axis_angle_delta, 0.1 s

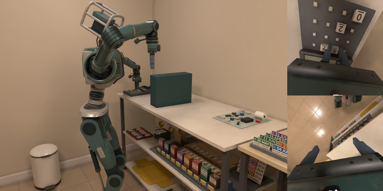R 343 -236 398, 0 0 -100, 0 100 0, 110. L 223 762 46, -1 1 -100, -49 87 1, 24. Base. Camera 299 -1565 562, -1 97 -24, 100 0 -2

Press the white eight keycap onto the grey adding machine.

right position: 0.0 0.0 0.0
left position: 0.2 -0.1 1.8; rotation: -0.51 -0.84 -0.19 0.1; gripper: 2.4
base: 0.0 0.0 0.0
